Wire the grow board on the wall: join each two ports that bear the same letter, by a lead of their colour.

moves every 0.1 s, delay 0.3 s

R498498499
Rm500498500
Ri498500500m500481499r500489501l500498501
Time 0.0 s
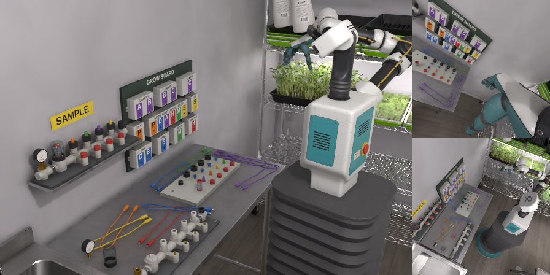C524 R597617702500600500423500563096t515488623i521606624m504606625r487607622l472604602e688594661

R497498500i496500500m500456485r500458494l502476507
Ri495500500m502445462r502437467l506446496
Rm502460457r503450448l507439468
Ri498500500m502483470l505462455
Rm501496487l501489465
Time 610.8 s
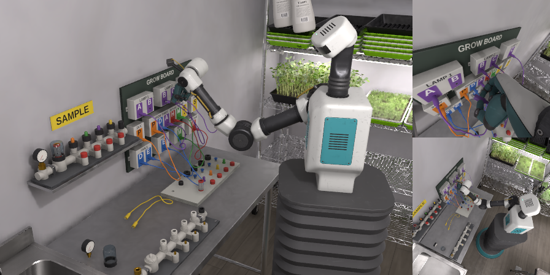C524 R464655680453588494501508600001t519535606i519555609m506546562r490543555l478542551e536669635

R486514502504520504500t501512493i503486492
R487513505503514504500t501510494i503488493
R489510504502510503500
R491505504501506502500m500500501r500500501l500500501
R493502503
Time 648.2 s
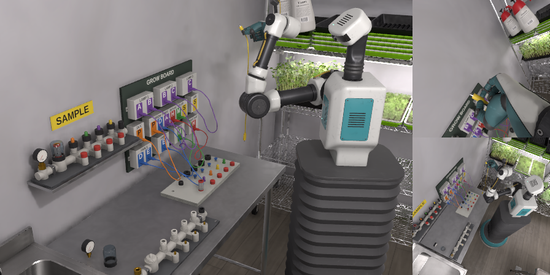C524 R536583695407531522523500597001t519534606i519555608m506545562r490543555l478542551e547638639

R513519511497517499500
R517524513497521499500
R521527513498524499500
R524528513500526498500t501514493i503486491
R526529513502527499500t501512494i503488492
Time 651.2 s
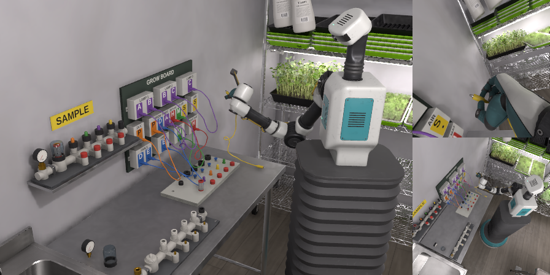C524 R526671754437553557566497575000t516535606i519555608m506545562r490543555l478542551e601697701

R469522516490493486500
R467522509493497487500
R468519499498503488500
R473515491504508489500
R477509488506508492500
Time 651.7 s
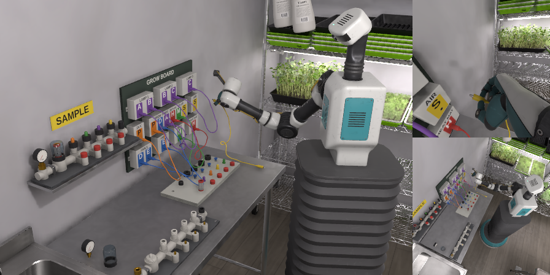C524 R512684765446578531550499587000t516535606i519555608m506545562r490543555l478542551e594688710

R482505491506505495500t503522487i505478483
R488502497504502498500t502517490i504482486m500501499l500501499
R493501500t501513493i503485489r500501499
Rt501510495i502487492
hold
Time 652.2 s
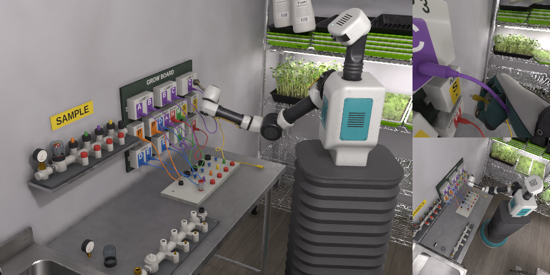C524 R500692762462583540557487581000t516535606i519555608m506545562r490543555l478542551e574684695

Ri502488492m500500501r500499501l500500501
hold
hold
hold
hold
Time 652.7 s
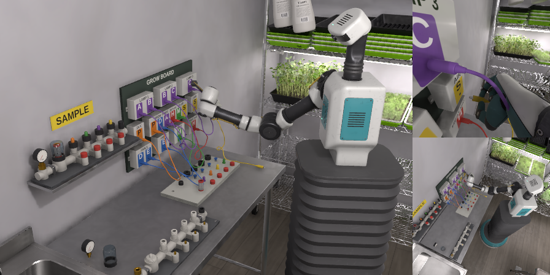C524 R498692763462583541557486581001t514534606i519555608m506546562r490543555l478543550e573683694

hold
hold
hold
hold
hold
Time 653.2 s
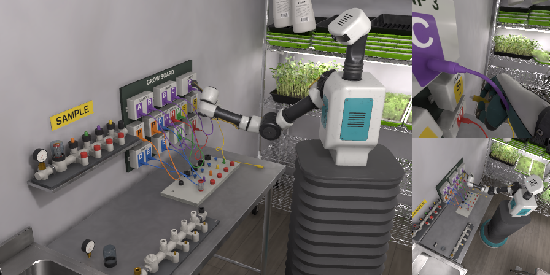C524 R498692763462583541557486581001t514534606i519555608m506546562r490543556l478543551e573683694

R499499501501501501500
R497501503
R496503504501502502500
R495503505502503502500
R494503506502502502500
R493503506502502502500
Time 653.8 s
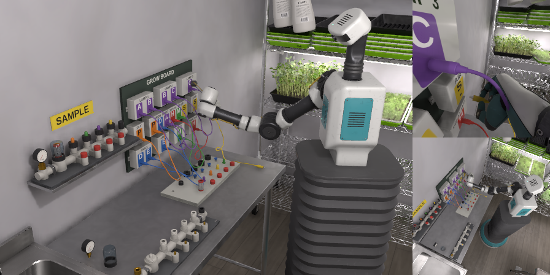C524 R498693764461582542558486580001t514534606i519555608m506546562r490543556l478543551e572683694

R494501505501501502500
R494499503
R496497501
R498496499
R499495499t504513493i504485489m500499500l501499500
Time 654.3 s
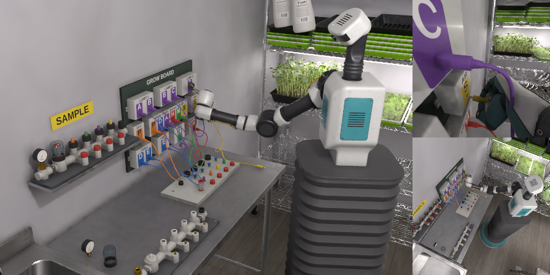C524 R494695767460580546561486578001t514534606i519555608m506546562r490543556l478543551e569680694

R499495499t504516492i504483487
R500496498t504518490i504481485
R500496498t505520489i505480484
R500495498t505522487i505478482
R500494497t505523486i505477481
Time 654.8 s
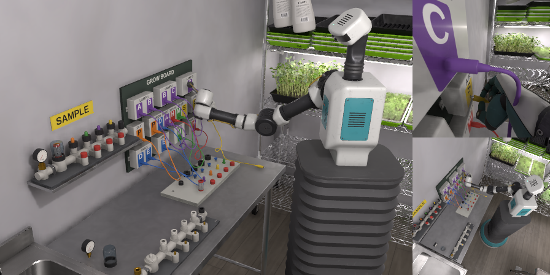C524 R493694767460579545561486578001t514535606i519555608m506545562r490543556l478542551e568678694

R500494497
R499493498
R499493498
R499492498
R499492497
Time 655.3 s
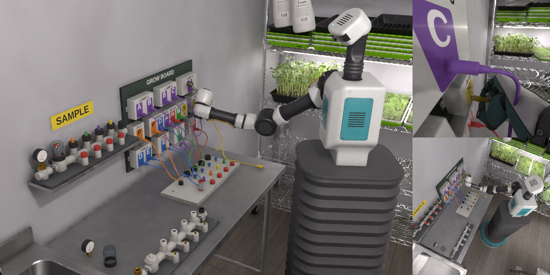C524 R493693767460580545561486578000t514535606i519555608m506545562r490543556l478542551e567678693

R498492497
R498492498
R498492498
R497493498
R497495499501500501500
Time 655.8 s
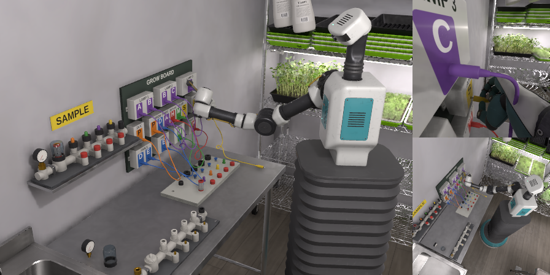C524 R492692767460580545561486578000t513535606i519556608m506545562r490543556l478542551e567678693

hold
hold
hold
hold
R497494497500502501500
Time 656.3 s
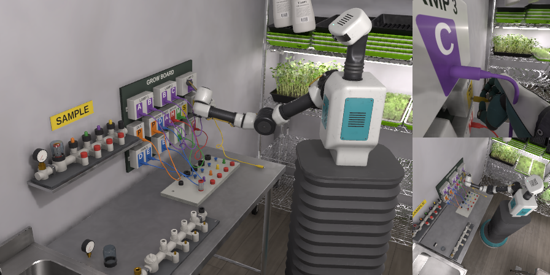C524 R492692767461580546562486577000t512535606i519556608m506545562r490543556l478542551e566677693

R496493495501505501500t508523485i506477480
R496493495501504501500
hold
R497494498
R496494499
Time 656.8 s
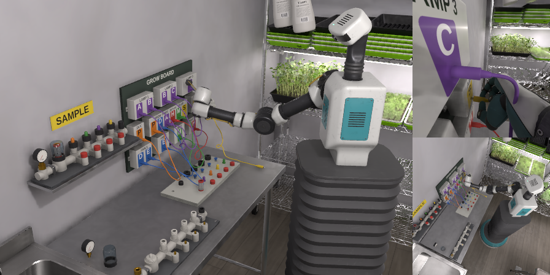C524 R492692767462579547565486575000t513535606i519556608m506545562r490543556l478542551e565676692

hold
hold
hold
hold
R500496497
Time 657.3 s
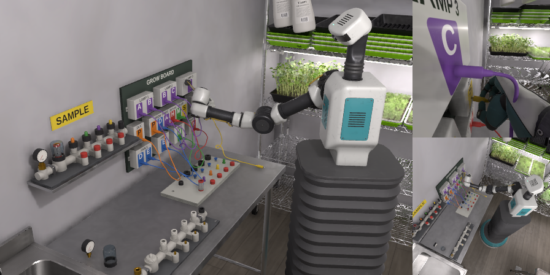C524 R492692766463579548566486574000t513535606i519556608m506545562r490543556l478542551e564675692

R504498495
R508501494
R510502494
R508499495
Rt504520489i505480484
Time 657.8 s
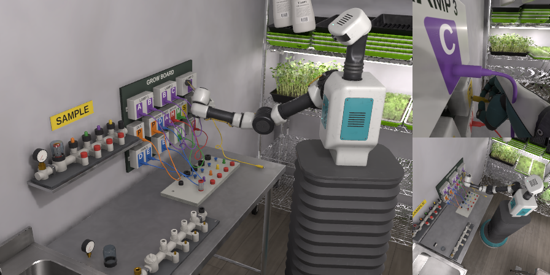C524 R492692766462579548566486574000t515535607i519556608m506545562r490543556l478542551e565676692

Rt503515492i504483487m500501499r499501498l500501499
Rt503511495i503487491
Rt503510495r500500499
R501498499r500500501l500500501
hold
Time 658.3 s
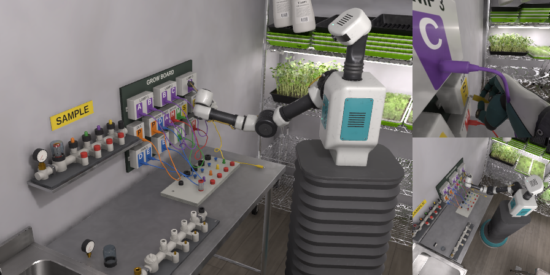C524 R495693764462579548565486574000t516535606i519555608m506545562r490543555l478542550e568679692

hold
R502500500500498500500m500499501
R502503502499497499500
R501505505499496498500
R500505506499495498500
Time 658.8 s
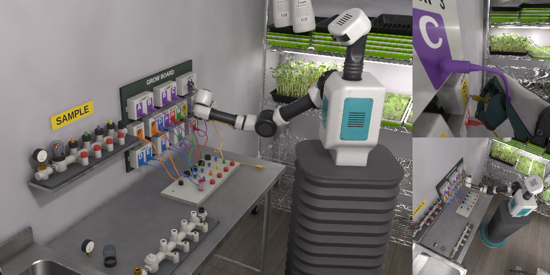C524 R494693765462579548566486574001t516534607i519555608m506546561r490544556l477542551e568679692

R497504505
R496500503500498500500
R496497501
R498495499t501512494i503486490l501499500
R498494499t502515492i504484488
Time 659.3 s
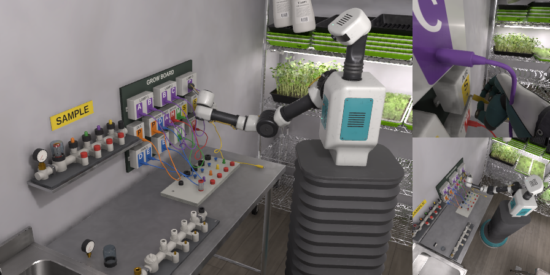C524 R494696767461581544560486579001t517534607i519555608m506545562r490544556l477542551e569680694

R497494498t503517491i504482486
Rt504519490i505481485
R499495498t505521488i505479482
R499495498t505523486i505477480
R499495498
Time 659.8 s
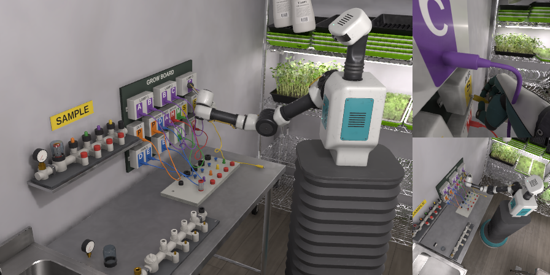C524 R493695767460581544559486579000t515535606i519555608m506545562r490544556l478542551e568679694

R499496498
R499495497t505522487
R499494497
R499493497
R499492497
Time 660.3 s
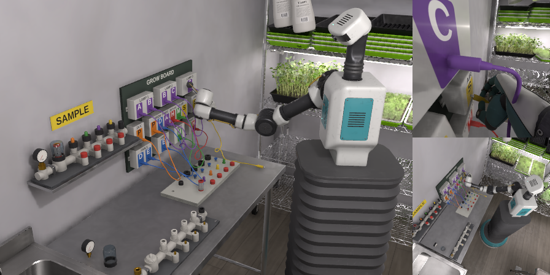C524 R492694767460581544559486579000t515535606i519555608m506545562r490544556l478542551e568679694

R499492498
R498492498
R498491498
R498491498
R498491498
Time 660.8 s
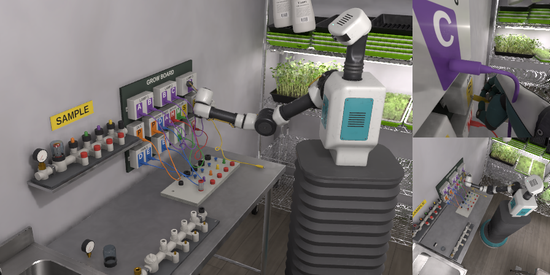C524 R492693767461581544560486579000t515535606i519555608m506545562r490544556l478542551e567678693

R498491497
R498490497
R497492498
R496495499
hold
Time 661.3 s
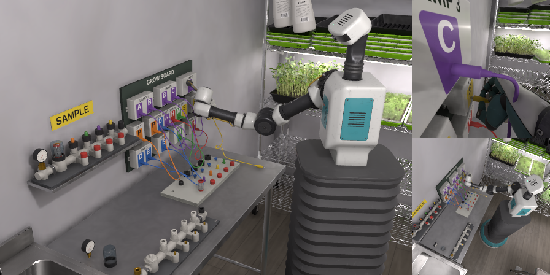C524 R492692767461581544560486579000t514535606i519556608m506545562r490544556l478542551e567678693

hold
hold
hold
hold
R497494498501504502500
